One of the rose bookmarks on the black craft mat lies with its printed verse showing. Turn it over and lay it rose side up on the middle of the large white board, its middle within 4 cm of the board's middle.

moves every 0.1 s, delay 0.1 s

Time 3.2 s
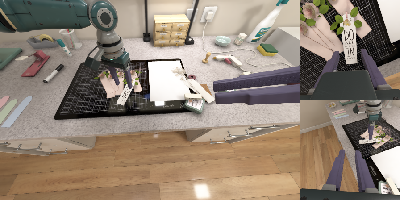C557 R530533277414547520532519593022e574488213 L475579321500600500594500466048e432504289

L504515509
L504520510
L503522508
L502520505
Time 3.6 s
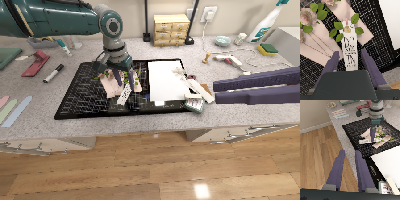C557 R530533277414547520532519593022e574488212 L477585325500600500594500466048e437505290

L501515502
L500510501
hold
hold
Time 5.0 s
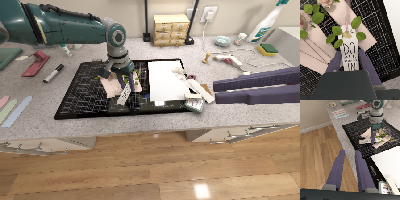C557 R530533277414547520532519593022e574488213 L477591326500600500594500466038e442507289

hold
L500499500
R499502500499501501500 L500494499
R498505500497503503500 L500487499500499500500
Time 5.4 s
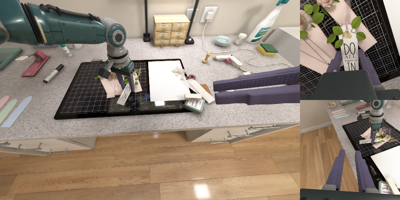C557 R530533277414547520532519593022e574488213 L477591326500600500594500466036e442507289

R496507501494507506500 L502477499499496499500
R496506503492510509500 L504470499498492499500
R497505503490512511500 L506468498496487498500
R497504503489513512500 L508470496494483497500
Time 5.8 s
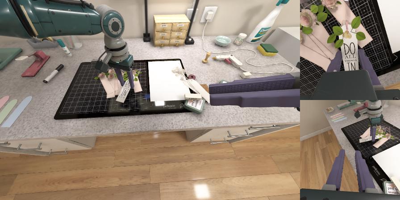C557 R529535278413543524538527589022e573490212 L478583325501600499596499471036e438505290

R497504504489513512500 L509474496493481497500
R497503504489513512500 L511476495493480497500
R498503505488514512500 L513476495493480497500
R497503505488514512500 L514477494493480497500
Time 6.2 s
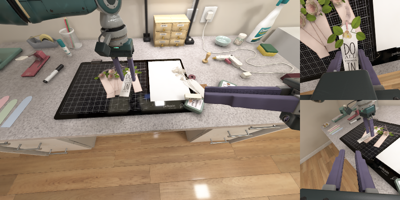C557 R528536279412533534546546576022e572494209 L481572324506600492600494495035e437504292

R497503505489513512500 L515477495494480497500
R497503505489513512500 L516478495494480497500
R497502506489513512500 L518479494494481497500
R498502506489514511500 L520479493493481497500
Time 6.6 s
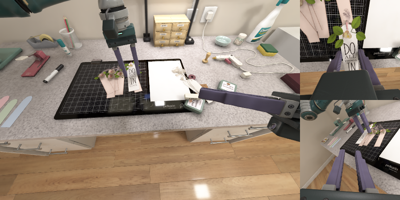C557 R527537281414525545549564559022e571498205 L487563322513598486597490522035e438503292

R498502507489513511500 L521480493493480497500
R497503507489513512500 L523480493493480497500
R497503507489513512500 L526479492494482497500
R497503507488514512500e499504490 L527480491495486497500
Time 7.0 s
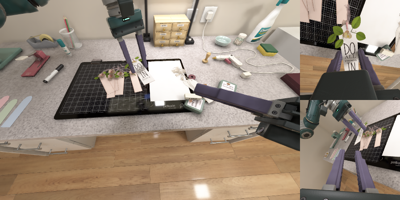C557 R526538284420520556547579539022e570501201 L495555319521596482587490548035e442504292

R498503507488514512500e500503491 L523484493497491498500
R497503508489514512500 L516489495
R497503508489513512500 L509494497500499500500
R496502508489513512500
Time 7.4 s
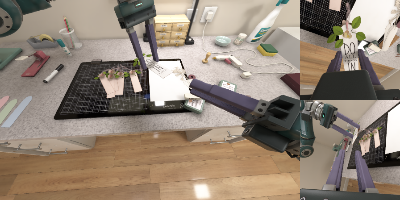C557 R525543287428517568538591517022e569506198 L504553317526595481580490560035e447509294

R496503510489513512500
R494504512490513511500
R489505518492510509500
R484506523494507506500
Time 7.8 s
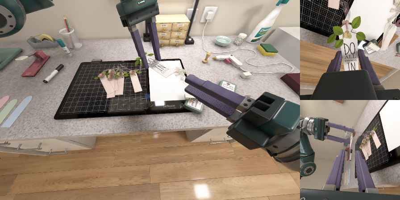C557 R523541290438517577524597498022e568505196 L504548316526595481580490560035e448505293

R482507526
R482506525499502501500
R485505522
R487504517
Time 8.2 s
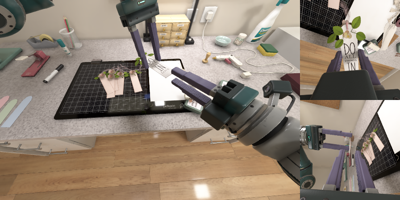C557 R516543300442518580519598492022e561508203 L504548316526595481580490560035e447505293

R491503512
R494502508
hold
hold
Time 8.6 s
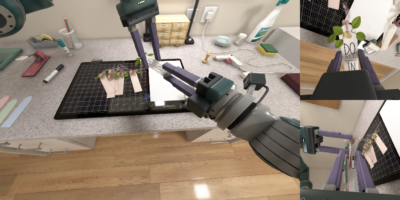C557 R512544305442518580518598492022e557509208 L504548316526595481580490560035e447505293

hold
hold
hold
R500500500500500500478
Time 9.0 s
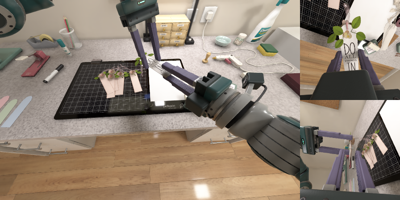C557 R512544305442518580519598492022e556509209 L504548316526595481580490560035e447505293

hold
hold
hold
hold
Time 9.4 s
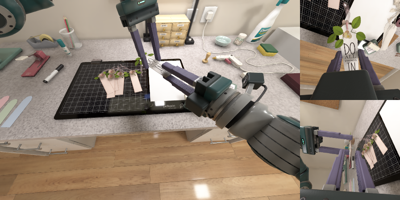C557 R512544305442518580519598492021e556509209 L504548316526595481580490560035e447505293

hold
hold
hold
L500500500500500500511
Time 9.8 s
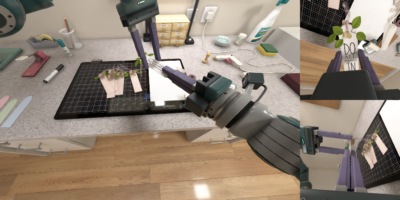C557 R512544305442518580519598492000e556509209 L504548316526595481580490560036e447505293

hold
hold
hold
hold
R500500501502499497500
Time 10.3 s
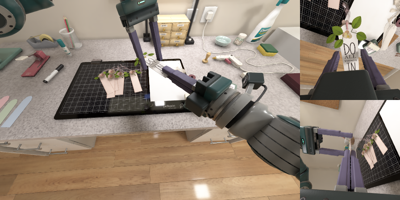C557 R512544305442518580519598492000e556509209 L504548316526595481580490560047e447505293

R500500501505498492500 L500500500501500501500
R500500500512496484500 L500499500502499502500
R500500500519494474500 L500498500503499502500
R500500500525492465500 L500496500504499503500e498497503
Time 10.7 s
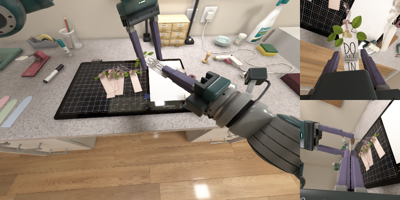C557 R512548306442518580533595502000e556513209 L504552317525595483579490560047e448509294

R500500500529491459500 L500496499505499504500e497495504
R500500500532490456500 L500495500506499504500e497495505
R500500499533490454500 L500496499506500504500e498496504
R500500500532490456500 L500497500505500504500e499496504
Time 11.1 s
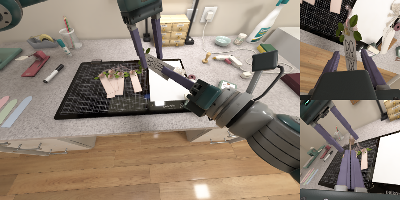C557 R512548306442518580573556540000e554514208 L504550317520597490579490560047e447507295

R500500500529491460500 L500497500504500503500
R500500500522493469500 L500498500503499502500e499495504
R500500500516495478500
R500500500509497487500 L500500499501500501500
